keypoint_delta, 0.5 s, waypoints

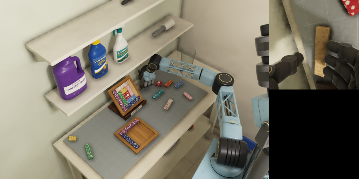R 25 1428 1502, -30 91 28, 46 40 -79, 42, tips 0 -34 176, 30 32 178, 0 31 178, -30 31 178. Base. Camera 1494, -2 71 70, 100 3 0

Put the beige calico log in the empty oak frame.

R468510526553540452566500438t500500500i500500500m500500500r500500500 B500500500
